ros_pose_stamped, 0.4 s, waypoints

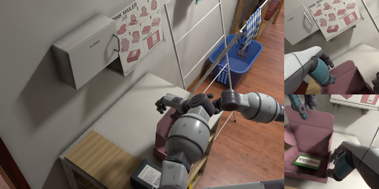R 597 -95 863, 2 36 -93, 99 -14 -3, 27, tips 23 36 153, 29 83 155, 6 83 155. L 682 29 1028, 25 -6 -97, -97 -1 -25, 31, tips 21 -32 153, 30 -83 155, 6 -83 155. Base. Camera 249 826 2094, 41 -55 -73, -80 -60 0
right_pose: {position: {x: 0.5967, y: -0.0954, z: 0.8629}, orientation: {x: -0.743, y: -0.643, z: -0.129, w: 0.132}}
right_gripper: {position: 0.0271}
right_thumb: {thumb_x: 0.0233, thumb_y: 0.0356, thumb_z: 0.1525}
right_index: {index_x: 0.0295, index_y: 0.0828, index_z: 0.1550}
right_middle: {middle_x: 0.0056, middle_y: 0.0833, middle_z: 0.1546}
left_pose: {position: {x: 0.6822, y: 0.0294, z: 1.0285}, orientation: {x: -0.703, y: 0.700, z: -0.110, w: 0.066}}
left_gripper: {position: 0.0306}
left_thumb: {thumb_x: 0.0215, thumb_y: -0.0323, thumb_z: 0.1534}
left_index: {index_x: 0.0300, index_y: -0.0833, index_z: 0.1547}
left_middle: {middle_x: 0.0062, middle_y: -0.0832, middle_z: 0.1546}
base: {forward: 0.0000, left: 0.0000, turn_left: 0.000}

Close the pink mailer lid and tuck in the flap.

right_pose: {position: {x: 0.5960, y: -0.0931, z: 0.8525}, orientation: {x: -0.744, y: -0.643, z: -0.128, w: 0.130}}
right_gripper: {position: 0.0320}
right_thumb: {thumb_x: 0.0195, thumb_y: 0.0303, thumb_z: 0.1534}
right_index: {index_x: 0.0295, index_y: 0.0827, index_z: 0.1550}
right_middle: {middle_x: 0.0056, middle_y: 0.0834, middle_z: 0.1545}
left_pose: {position: {x: 0.6839, y: 0.0293, z: 1.0267}, orientation: {x: -0.703, y: 0.700, z: -0.109, w: 0.065}}
left_gripper: {position: 0.0304}
left_thumb: {thumb_x: 0.0209, thumb_y: -0.0321, thumb_z: 0.1534}
left_index: {index_x: 0.0302, index_y: -0.0838, index_z: 0.1549}
